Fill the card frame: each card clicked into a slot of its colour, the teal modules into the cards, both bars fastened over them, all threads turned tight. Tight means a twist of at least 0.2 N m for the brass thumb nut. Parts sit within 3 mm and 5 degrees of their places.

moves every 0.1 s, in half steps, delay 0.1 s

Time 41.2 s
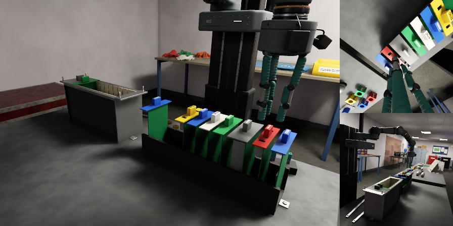C521 R560544366500600500421500562032e553440416

hold
hold
hold
R501520503
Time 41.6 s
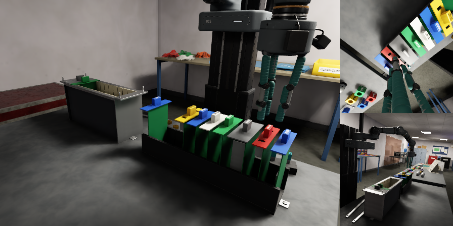C521 R560544366500600500421500562031e553439416

R502542505
R503548504
R502542501
R500524500
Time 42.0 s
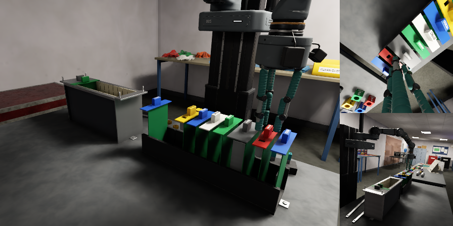C521 R560553367500600500421500562031e554446415

hold
R500500500
R500500500500500500468
hold
